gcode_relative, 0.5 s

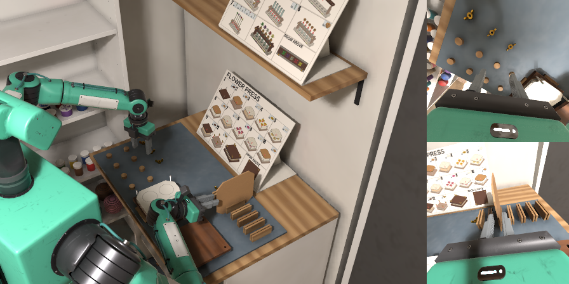R 649 -55 102, 92 -28 -26, -29 -96 0, 19. L 679 312 114, 0 0 -100, 12 -99 0, 55. Base. Camera -283 -822 1366, 59 49 -64, 64 -77 0

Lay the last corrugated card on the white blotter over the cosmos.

T1 G91 G1 X10.4 Y-2.8 Z-2.7
